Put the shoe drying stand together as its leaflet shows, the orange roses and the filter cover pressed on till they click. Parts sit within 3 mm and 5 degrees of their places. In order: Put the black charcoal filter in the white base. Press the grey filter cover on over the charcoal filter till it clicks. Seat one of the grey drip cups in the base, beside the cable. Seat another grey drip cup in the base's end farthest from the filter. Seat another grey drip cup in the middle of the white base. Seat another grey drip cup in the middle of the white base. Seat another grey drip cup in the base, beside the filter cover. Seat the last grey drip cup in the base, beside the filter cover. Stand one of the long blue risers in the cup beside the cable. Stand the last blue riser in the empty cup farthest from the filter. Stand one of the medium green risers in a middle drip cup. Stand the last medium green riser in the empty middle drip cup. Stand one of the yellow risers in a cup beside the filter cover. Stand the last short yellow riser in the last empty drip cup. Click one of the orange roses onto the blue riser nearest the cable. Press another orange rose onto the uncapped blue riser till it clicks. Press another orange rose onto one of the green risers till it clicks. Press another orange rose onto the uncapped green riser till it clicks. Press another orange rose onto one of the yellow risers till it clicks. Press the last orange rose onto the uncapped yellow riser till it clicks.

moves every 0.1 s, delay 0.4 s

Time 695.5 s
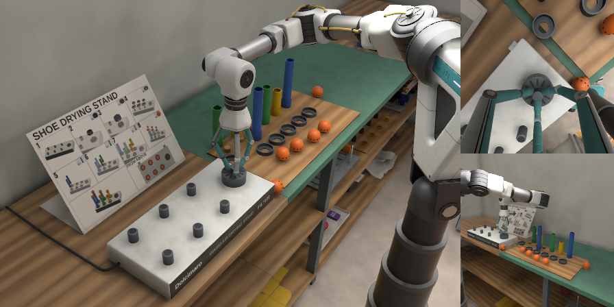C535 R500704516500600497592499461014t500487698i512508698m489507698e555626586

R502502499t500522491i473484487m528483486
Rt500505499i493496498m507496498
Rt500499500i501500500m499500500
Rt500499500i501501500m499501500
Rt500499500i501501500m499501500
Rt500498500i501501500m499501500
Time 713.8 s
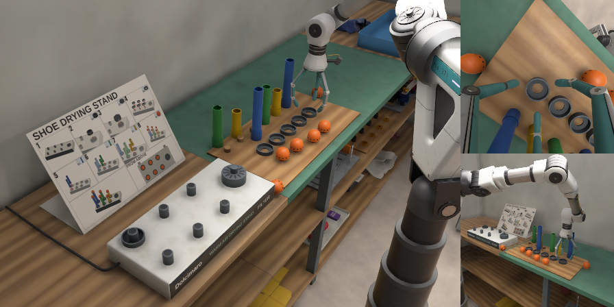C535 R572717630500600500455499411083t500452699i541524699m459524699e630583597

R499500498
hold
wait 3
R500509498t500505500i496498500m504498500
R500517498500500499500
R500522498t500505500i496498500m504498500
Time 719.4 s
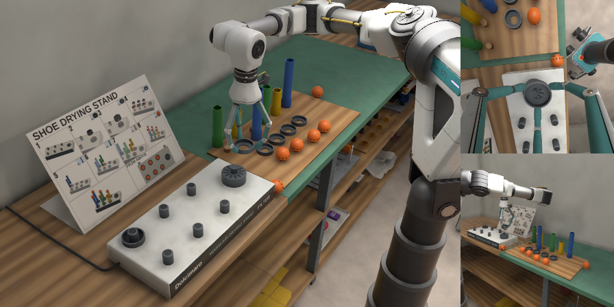C535 R503685514500600500532500405052t500469699i528516699m472517699e551624584

R467502436500488501500
R467503437500488501500
R467504437500488501500
R468506437500488501500
R467507437500489501500
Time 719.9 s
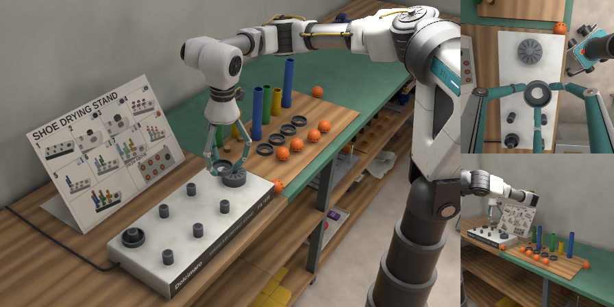C535 R489685489500600500548500412052t500469699i528517699m471517699e530629562

R467508437500489501500
R467508437500488501500
R468510439500488501500
R472520445500490502500
R477530455500492502500
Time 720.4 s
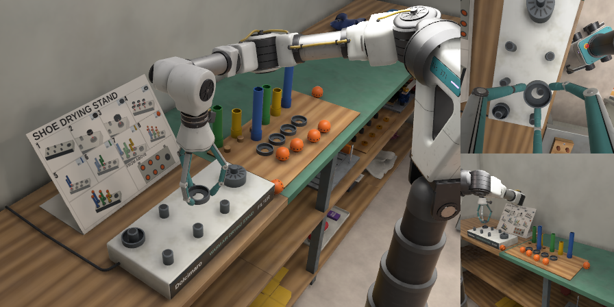C535 R474687464501600501562500421052t500469699i528517699m471517699e516629536

R485536471
R492534485499497501500
R498524495
hold
R501504499
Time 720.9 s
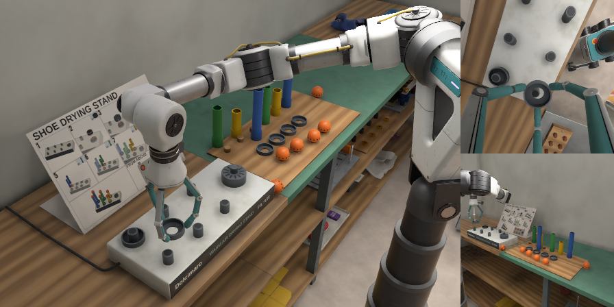C535 R461694441500600501573501431052t500469699i528517699m471517699e512629512

R501501499500500501500
hold
hold
hold
hold
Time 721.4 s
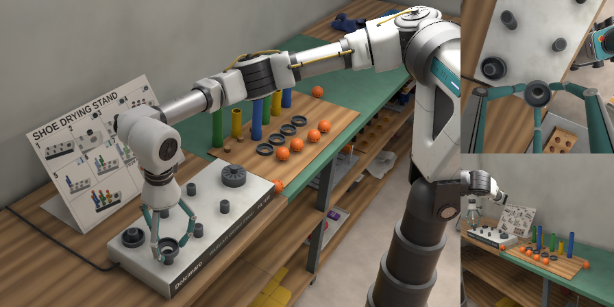C535 R460702439500600500574501432052t500469699i528517699m471517699e512631511

R503500500
hold
hold
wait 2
Rm515494497
R501502500500500499500
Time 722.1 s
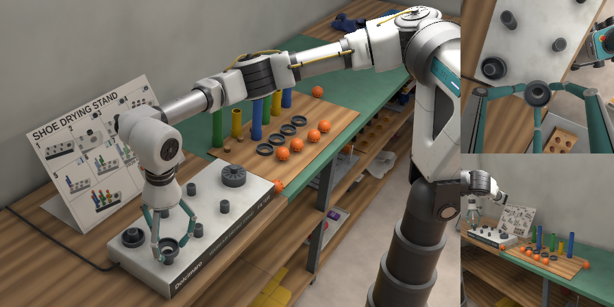C535 R460702439499600501574501432052t500469699i528517699m471517699e512631512

R501503500
R501505500
R501506499
R501507499
R501508499
R501508499
R501508499
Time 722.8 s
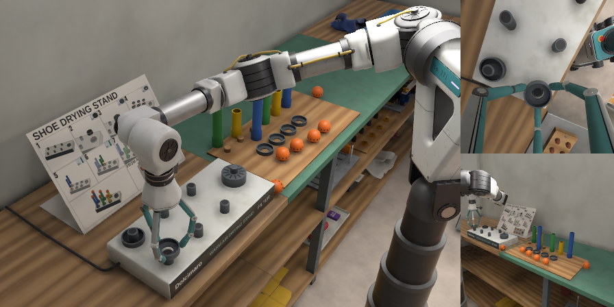C535 R460703439500600500574500432052t500469699i528517699m472518699e512632511

R501508499
R502508499
R502508499
R502508500
R501508500
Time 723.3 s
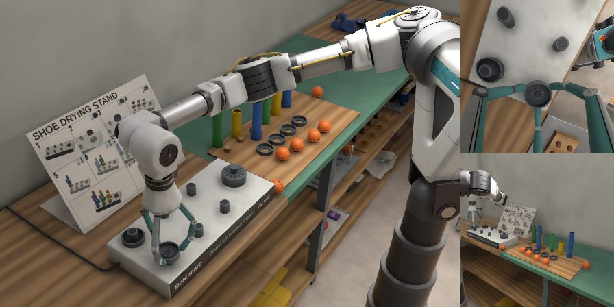C535 R460706439500600501574500432052t500469699i528517699m472518699e513633511

R501508499
R501508499
R501508499
R501508499
R501507499
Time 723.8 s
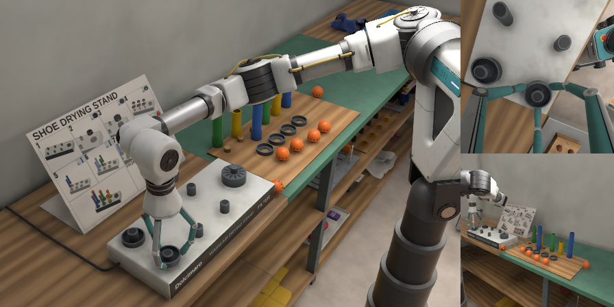C535 R460709439500600501574500432052t500469699i528517699m472518699e513634511

R502507499
R502508499
R501501499
hold
hold
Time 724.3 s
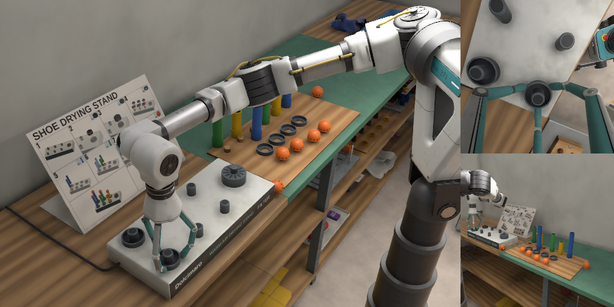C535 R460712439500600500574500432052t500469699i529517699m472518699e514635510

hold
Rt500508498i485494497m515493496
hold
Ri486495498m514493497
R502501500t500504499i493497499m507497499
Rt500500501i500499500m500500501
Rt500499500i501500500m499501500
Rt500498500i501501500m499501500
Rt500498500i502501500m499501500
Rt500497500i503502500m498501500
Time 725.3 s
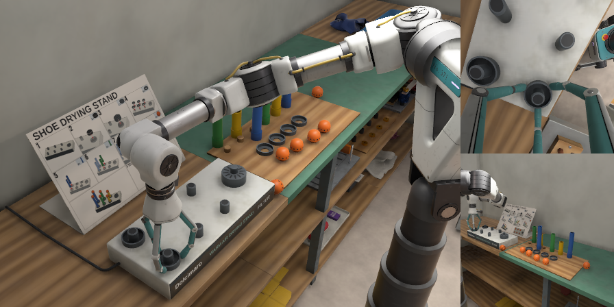C535 R460712439500600500574500432055t500468699i530517699m471519700e514635510

Rt500492500i506504500m494503500
Rt500492500i505503500m493503500
Rm496501500
hold
hold
R501486499t500496500i503502500m497501500
